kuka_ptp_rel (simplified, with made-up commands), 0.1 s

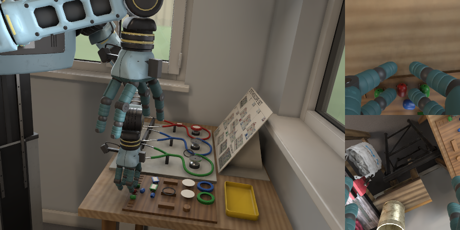R joints 81 17 -67 75 -104 107 144, 535 -69 334, 0 0 -100, 0 100 0, 112, tips 19 -66 131, 19 66 131, -19 66 131, -19 -66 131. L joints 23 35 -61 104 -142 86 167, 360 134 20, -1 0 -100, -36 93 0, 13, tips 19 15 130, 19 -14 130, -19 -15 130, -19 15 130. Torso joints 845. Base. Camera 868 -474 522, -49 81 -31, 83 54 9

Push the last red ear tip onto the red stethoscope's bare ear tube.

L: PTP_REL {A1 -0.12, A2 -0.12, A3 -0.11, A4 -0.48, A5 -0.17, A6 -0.42, A7 -0.14}
L: GRIP(16.7)
L: SET_thumb({thumb_x 0.0, thumb_y 1.8, thumb_z 0.5})
L: SET_index({index_x 0.0, index_y -2.2, index_z 0.6})
L: SET_middle({middle_x 0.0, middle_y -2.1, middle_z 0.7})
L: SET_ring({ring_x 0.0, ring_y 2.1, ring_z 0.7})
